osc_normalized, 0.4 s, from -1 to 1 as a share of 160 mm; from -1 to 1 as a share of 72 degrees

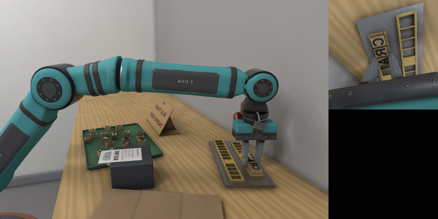R 880 -483 856, 0 0 -100, -88 47 0, 25. Base. Camera 376 -931 1191, 43 86 -27, 89 -45 -2

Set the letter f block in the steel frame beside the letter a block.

[0.003, -0.002, 0.011, 0.000, 0.000, 0.000, 0.27, 0.000, 0.000, 0.000]
